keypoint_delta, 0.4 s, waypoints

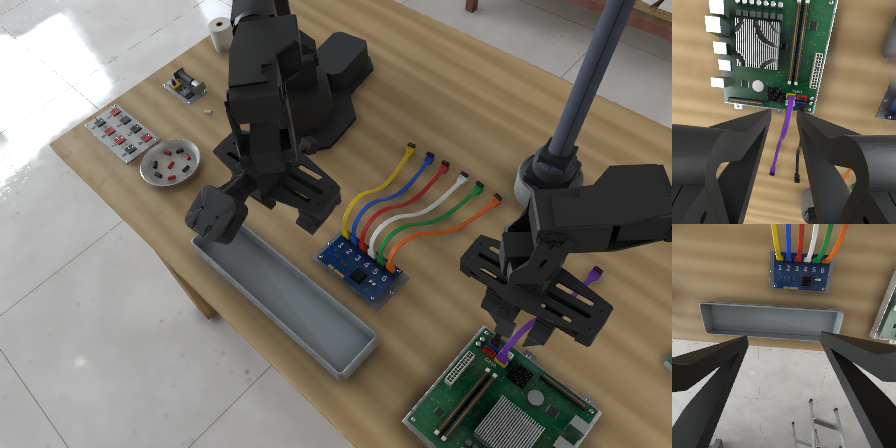R -116 553 387, -3 100 4, 80 5 -60, 66. L 146 620 253, 2 100 -8, -75 7 66, 23. Camera 767, -9 83 56, 99 11 0

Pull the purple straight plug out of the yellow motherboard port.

R500500500 L499528500504501502499500498
